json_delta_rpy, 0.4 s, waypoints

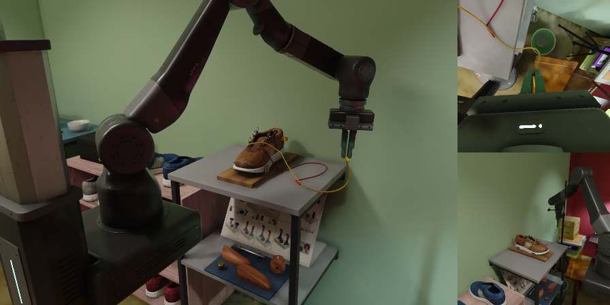R 516 -367 937, -1 3 -100, 38 -92 -3, 5. Base. Camera -422 -623 1253, 78 54 -32, 57 -82 -3

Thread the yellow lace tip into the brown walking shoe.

{"arm": {"position": {"x": 34.1, "y": 86.6, "z": 36.7}, "rotation": {"roll": 1.8, "pitch": 0.6, "yaw": -29.0}, "grip": 0.00}, "base": {"forward": -0.3, "left": -0.3, "turn_left": 0.0}}
